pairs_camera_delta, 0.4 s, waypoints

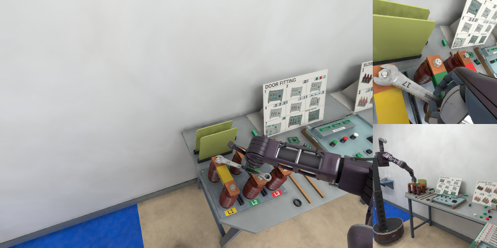R 212 171 696, -25 79 56, 57 -35 74, 5, tips 14 26 91, 15 50 90, 5 38 53, -9 36 48, -18 32 46. Base. Head -9 49. Camera 822, 0 -66 -75

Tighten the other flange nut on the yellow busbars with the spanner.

position x=-6 y=+6 z=-6 rotation rx=-0.1 ry=+3.1 rz=+3.7 grip=-5 thumb thumb_x=+2 thumb_y=+8 thumb_z=-5 index index_x=+1 index_y=-8 index_z=-3 middle middle_x=+0 middle_y=+0 middle_z=+1 ring ring_x=+0 ring_y=+0 ring_z=+0 little little_x=+1 little_y=+0 little_z=+0
